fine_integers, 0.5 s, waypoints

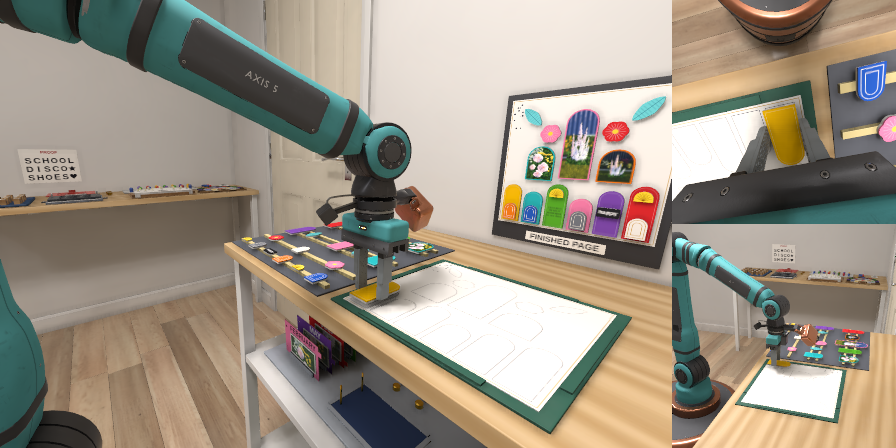R 381 -369 24, 0 0 -100, 57 82 0, 41. Base. Camera -111 -457 249, 93 29 -23, 30 -95 1
38138,-36883,2394,-9368,-29940,20,4113,0,0,0

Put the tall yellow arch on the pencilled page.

38099,-36868,1814,-9380,-29976,43,5613,4,-29,4
